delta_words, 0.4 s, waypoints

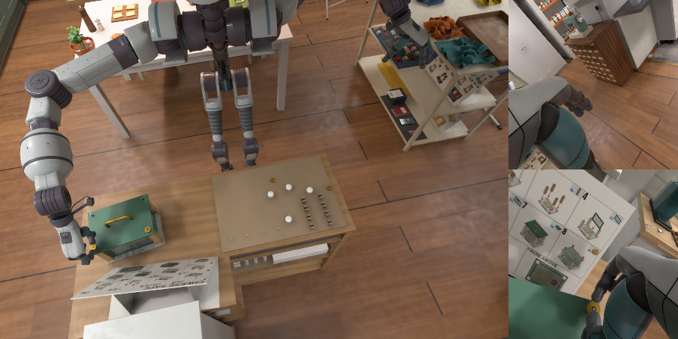R -638 1047 303, -1 99 11, 10 11 -99, 8, tips 24 35 133, 27 72 136, 9 56 79. L 573 801 979, 1 100 0, -96 1 27, 119, tips 22 14 152, 30 -130 154, 6 -130 154. Base. Camera 1210, -3 86 52, 100 4 0

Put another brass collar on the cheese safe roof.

R down 10 close 8t499502498i501494497m500500500 L right 0 B500500500
